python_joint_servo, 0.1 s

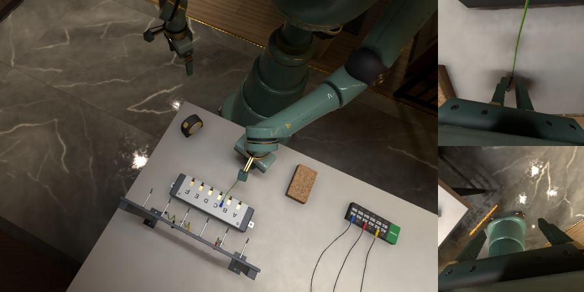R joints 66 19 -120 76 -124 57 -125, 390 -132 74, 0 0 -100, 0 -100 0, 110. L joints 11 10 -5 69 40 -95 47, 382 295 31, -1 0 -100, 29 -96 0, 20. Torso joints 540. Base. Camera 610 431 802, -21 -29 -93, -85 53 3
right.servo_j([1.148, 0.335, -2.101, 1.322, -2.171, 0.993, -2.174])
right.gripper.move(0.110)
left.servo_j([0.190, 0.180, -0.093, 1.210, 0.694, -1.654, 0.817])
left.gripper.move(0.020)
torso.move(0.540)
base.move(0.000, 0.000, 0.000)

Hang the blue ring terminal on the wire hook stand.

right.servo_j([1.148, 0.335, -2.102, 1.323, -2.172, 0.993, -2.173])
left.servo_j([0.200, 0.187, -0.110, 1.156, 0.685, -1.588, 0.773])
